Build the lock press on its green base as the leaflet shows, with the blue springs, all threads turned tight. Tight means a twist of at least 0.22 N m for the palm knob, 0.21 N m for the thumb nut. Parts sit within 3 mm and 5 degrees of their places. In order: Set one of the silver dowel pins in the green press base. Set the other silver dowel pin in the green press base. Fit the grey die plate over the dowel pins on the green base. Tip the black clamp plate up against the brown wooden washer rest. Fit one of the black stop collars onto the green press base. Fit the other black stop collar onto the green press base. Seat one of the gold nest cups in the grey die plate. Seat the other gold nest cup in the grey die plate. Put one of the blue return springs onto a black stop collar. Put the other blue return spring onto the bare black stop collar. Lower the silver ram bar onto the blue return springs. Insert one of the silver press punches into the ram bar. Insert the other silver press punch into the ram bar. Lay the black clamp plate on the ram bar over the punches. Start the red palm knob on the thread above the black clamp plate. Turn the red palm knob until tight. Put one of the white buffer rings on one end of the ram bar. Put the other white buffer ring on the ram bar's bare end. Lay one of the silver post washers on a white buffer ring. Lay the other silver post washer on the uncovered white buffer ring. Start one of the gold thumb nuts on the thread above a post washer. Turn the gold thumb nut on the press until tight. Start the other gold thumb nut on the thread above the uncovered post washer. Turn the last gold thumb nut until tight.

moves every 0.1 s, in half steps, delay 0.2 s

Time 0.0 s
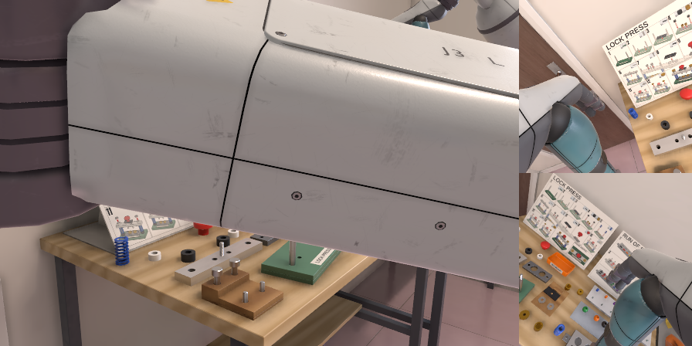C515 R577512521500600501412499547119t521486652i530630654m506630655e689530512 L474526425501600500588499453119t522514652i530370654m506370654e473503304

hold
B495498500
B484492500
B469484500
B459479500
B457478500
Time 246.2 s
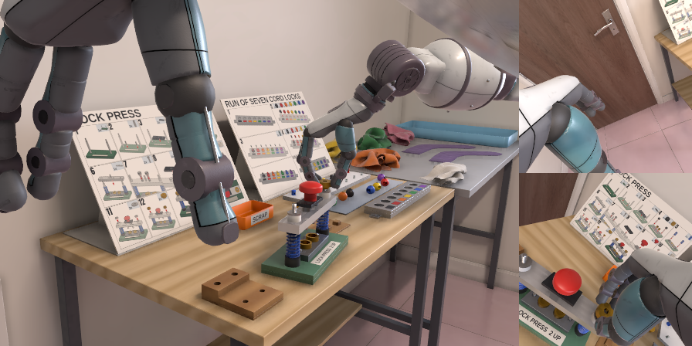C515 R534563485499600499410500543018t521539653i534577654m508578654e665518521 L479524318500600500588500453119t522514652i530370654m506370654e543519211

R498502501502610499500
R497502499504610498500e372472476
R497504499503610497500e377442468 Le498508501
R498502501502612495500e388404457 Le498506501
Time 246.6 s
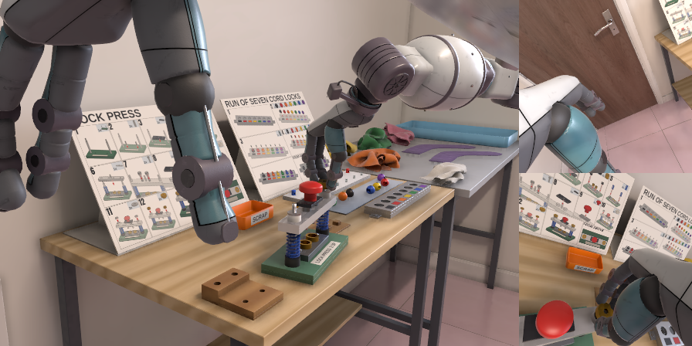C515 R533563484498600499472500596018t521539653i534577654m508578654e640515519 L479524318500600500588500453119t522514652i530370654m506370654e543519211

R499502503500612496500e401386447
R499502503501612497500m501494498e416382440
R502502504501598497500e432400442
R502500504501566497500e456434458
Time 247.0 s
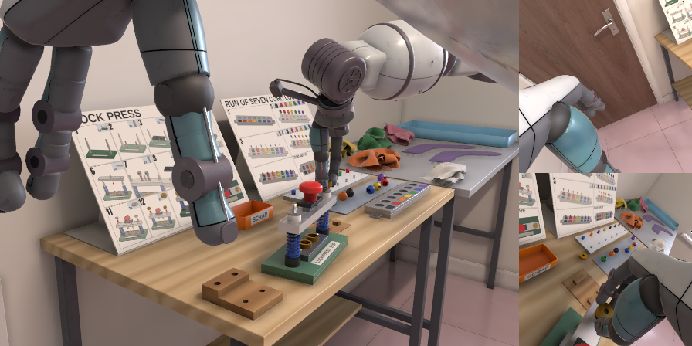C515 R533563484498600500539501592018t521539653i534577654m508578654e624500512 L478524318500600500588500453119t522514652i530370654m506370654e543520211

R502500504499540498500
R502502504499528498500e484486487
R502502504499526498500e485480485
R501502502499526498500e488474483
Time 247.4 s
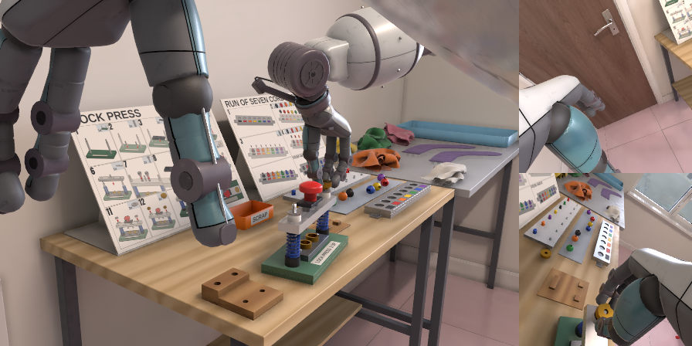C515 R533564484499600501576500565019t520538653i534576654m509578654e614486504 L478524318500600500588500453119t522514652i530370654m506370654e543520211

R501504497497524499500e482442464
R503502501497524499500e479396435
R503500503498526501500t503514496i498495498e476388423
R502500506500520500500t501506498i499498499m500498499e484430446
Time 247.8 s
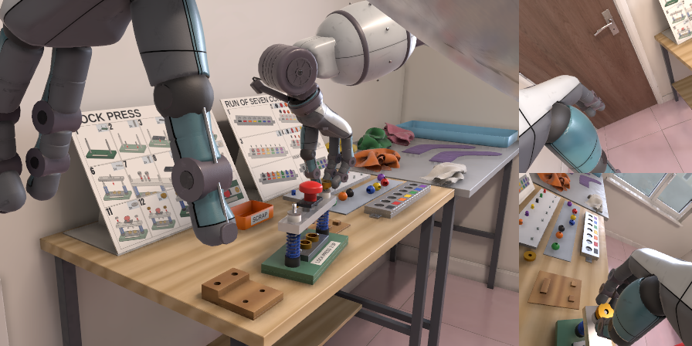C515 R533564484499600501585500553018t520538653i534576654m509578654e612480500 L478524318500600500588500453119t522514652i530370654m506370654e543520211

R502500504500506500500t499500500i500501500m500501500
R503500503497464499500e520522526
R502500499497418499500t500501500i500501500m500501500e548562566
R502502499497390499500t500501500i500501500m500501500e568580582
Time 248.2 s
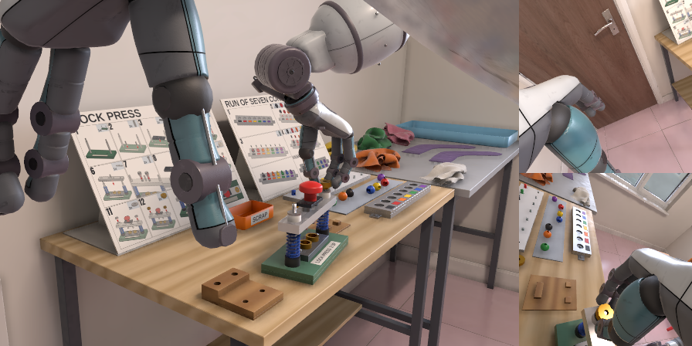C515 R533564484500600501589500545022t519536653i534577654m509579654e608465489 L478524318500600500588500453119t522514652i530370654m506370654e543520211

R501502497500384500500t500500499i500503500m500503500e580572575
R503500497500382500500t500497499i500505500m500505500e593568569
R503500497500382500500i500505500m500504500e608574569
R504500498498380501500e620588566
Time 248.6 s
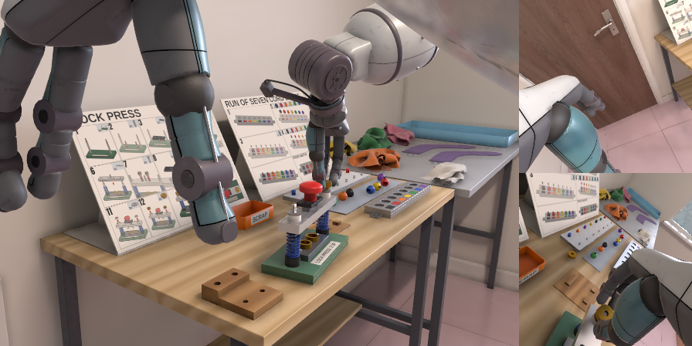C515 R533564485500600501535499594026t520533653i534579654m509581654e620477503 L478524318500600500588500453119t522514652i530370654m506370654e543520211

R504500500498382501500t501500500
R504500500498386501500
R502498499498388501500
R502500499496396502500e608548519
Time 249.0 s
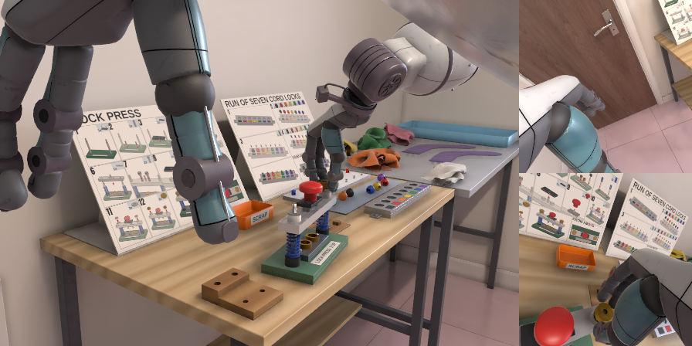C515 R534563485501600501446499584031t521532653i534583654m509584654e648495517 L479523318500600500588500453119t522514652i530370654m506370654e543520211

R501500502497406503500
R501500502497414503500e568530506
R501498502496418502500
R500498500496424502500
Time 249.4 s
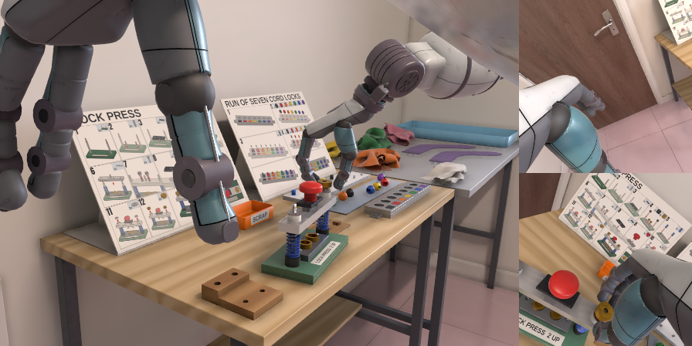C515 R534564485500600502405500532031t521532653i534583654m509584654e665503519 L479523318500600500588500453119t522514652i530370654m506370654e543520211

R498498501496428502500e513508501
R499500503496428502500
R499496503498428501500
R499500503498428501500e477514503
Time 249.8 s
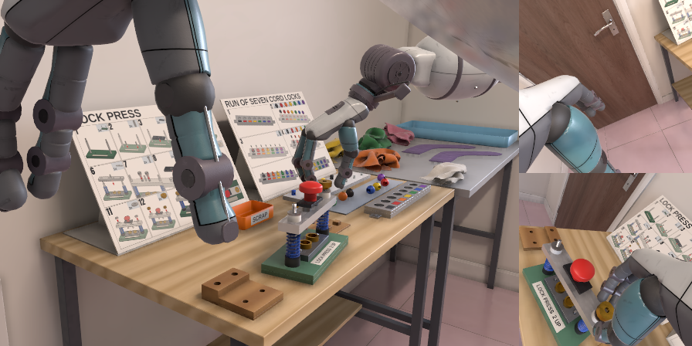C515 R534563485500600501401500487031t521532653i534583654m509584654e669505520 L479523318500600500588500453119t522514652i530370654m506370654e543520211

R498500501498426501500
R496498502498420501500e451510502
R496498502497416499500
R496498502497406499500e418504496
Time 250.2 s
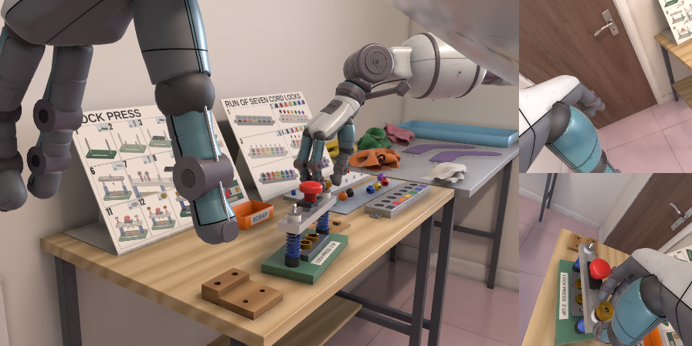C515 R534564485499600501420500440031t521532653i534583654m509584654e665508520 L479523318500600500588500453119t522514652i530370654m506370654e543520211

R496500500499394498500
R496498500499386498500e382498483
R495498498499382498500
R495498498499382498500e381494470
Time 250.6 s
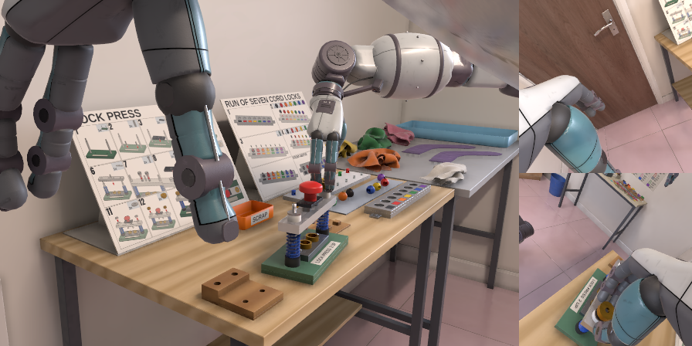C515 R534564486499600501477501403031t521532653i534583654m509584654e649509520 L479523318500600500588500453119t522514652i530370654m506370654e543520211

R495500498501382497500
R495498498501382497500e395486462
R496498495501382497500e412450457 Le502498499
R496498495501382497500t500503500i500498500m500497500e431410451
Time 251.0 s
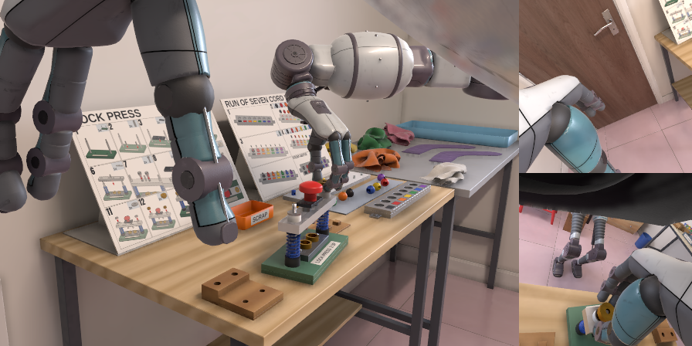C515 R534564486498600500556501417031t521532653i534583654m509584654e626509515 L478524318500600500588500453119t522514652i530370654m506370654e542520211

R498496496503382497500t500506500i500495500m500493500e447408453
R499494498503408497500t500509500i500492500m500491500e468434466
R499496498501450497500t500503500i500497500m500495500
Rt500499500i500501500m500499499
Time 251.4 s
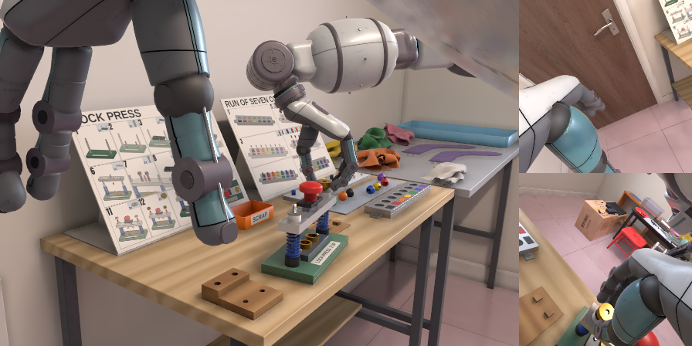C515 R533564485500600500599500490023t521536653i534579654m509579655e611494505 L478524318500600500588500453119t522514652i530370654m506370654e543520211

Rt500506498i499499499m500497498
R500500500t501514496i499495498m499494497
R500500500501524502500t502518495i499493498m499492497e505498502
R500500500501568502500m499492497
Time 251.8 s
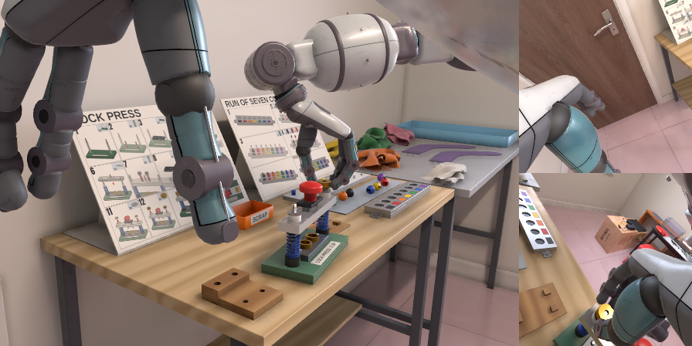C515 R533564485500600500600500496022t521536653i534578654m509579654e610493504 L478524318500600500588500453119t522514652i530370654m506370654e543520211

R500500500499600503500m500492497e529510518
R501502502498612501500t501515496m500491497e548512525
R503502501498614501500e567506530
R503502501499616503500e585528542
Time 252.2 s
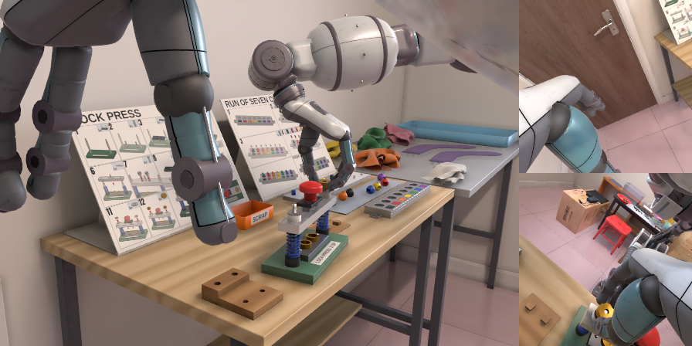C515 R533564485500600501581501441019t522538653i534577654m509578654e616494507 L478524318500600500588500453119t522514652i530370654m506370654e543520211

R502502499497614503500e603544547
R503502501497614503500e613548545
R501502502497614503500
R500500500497616503500e627512526
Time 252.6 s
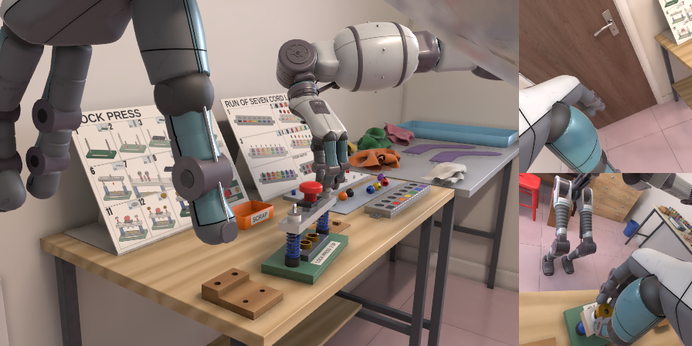C515 R533564485501600502513501401019t522538653i534577654m509578654e634500515 L479524318500600500588500453119t522514652i530370654m506370654e543520211

R500500500498610505500
R502500499500602504500e606494509
R500500500500594504500t499515496
R500500500500582504500e571482498
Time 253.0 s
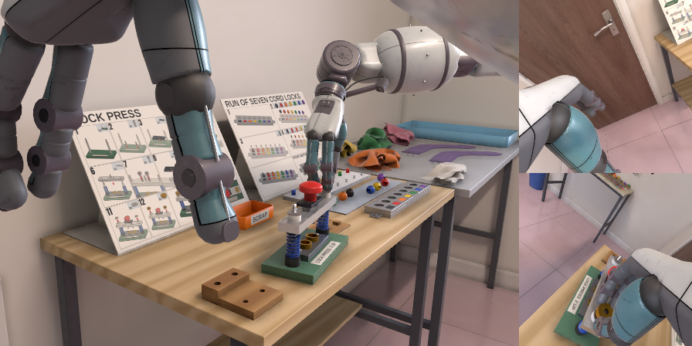C515 R534564485501600501447501415019t523538653i534577654m509578654e651501518 L479523318500600500588500453119t522514652i530370654m506370654e543520211

R500500500500572504500
R500500500499568503500e541500500
R500500500499566503500e530524504
R499502498501566502500e518536507
